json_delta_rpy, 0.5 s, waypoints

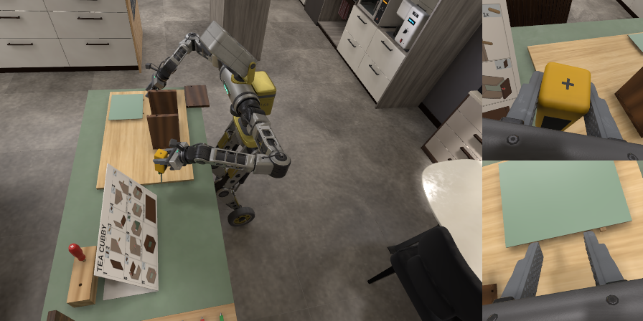R 480 -273 980, 64 -8 -76, -12 -99 0, 46. L 482 323 1112, 72 -51 -47, -58 -82 0, 42. Base. Camera 486 1096 2019, -27 -58 -77, -95 30 11

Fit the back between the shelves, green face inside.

{"right": {"position": {"x": 17.3, "y": -1.5, "z": -64.8}, "rotation": {"roll": 0.0, "pitch": 0.1, "yaw": 0.5}}, "left": {"position": {"x": -0.2, "y": -0.1, "z": 0.9}, "rotation": {"roll": 0.0, "pitch": -0.1, "yaw": 0.0}, "grip": 0.29}, "base": {"forward": 0.5, "left": 0.0, "turn_left": 0.0}}
